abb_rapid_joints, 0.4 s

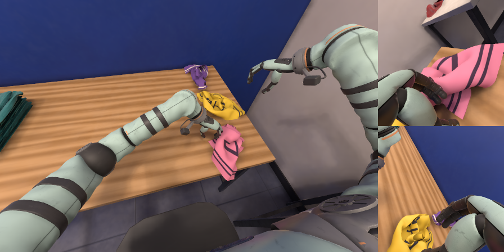R joints 19 75 19 116 115 -89 26, 458 -363 1063, 14 9 -99, 85 49 16, 46, tips 12 10 105, 18 68 105, 3 69 105. L joints 71 2 -52 72 99 -82 -13, 405 -200 876, -3 -6 -100, 27 96 -6, 34, tips 12 -16 104, 18 -63 105, 4 -63 105. Torso joints 224. Base. Head -15 45. Camera 148 -24 1338, 57 -18 -80, -26 -97 4
T_ROB_R: MoveAbsJ [18.6,75.4,18.6,115.6,115.0,-89.0,25.7], vmax, fine, tool0;
T_ROB_R: g_MoveTo 45.6;
T_ROB_R: Set_thumb [12.4,10.2,104.7];
T_ROB_R: Set_index [18.0,68.3,105.2];
T_ROB_R: Set_middle [3.5,68.6,105.2];
T_ROB_L: MoveAbsJ [70.9,2.0,-52.3,72.3,98.7,-81.7,-12.8], vmax, fine, tool0;
T_ROB_L: g_MoveTo 34.3;
T_ROB_L: Set_thumb [12.4,-15.8,104.0];
T_ROB_L: Set_index [17.7,-62.7,105.5];
T_ROB_L: Set_middle [3.8,-62.9,105.0];
Set_torso [223.8];
Set_base [0.0,0.0,0.0];
Set_head [-15.0,45.0];

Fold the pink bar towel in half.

T_ROB_R: MoveAbsJ [18.2,75.1,19.2,115.8,114.8,-88.9,25.4], vmax, fine, tool0;
T_ROB_R: Set_thumb [12.6,10.4,104.7];
T_ROB_R: Set_index [17.9,68.5,105.2];
T_ROB_R: Set_middle [3.5,68.8,105.2];
T_ROB_L: MoveAbsJ [70.4,-1.3,-52.2,66.6,98.5,-80.3,-19.3], vmax, fine, tool0;
T_ROB_L: g_MoveTo 34.5;
T_ROB_L: Set_thumb [12.2,-15.7,104.0];
T_ROB_L: Set_index [17.7,-62.8,104.7];
T_ROB_L: Set_middle [3.8,-63.0,104.8];
Set_base [-0.1,0.0,0.0];
Set_head [-14.9,45.0];
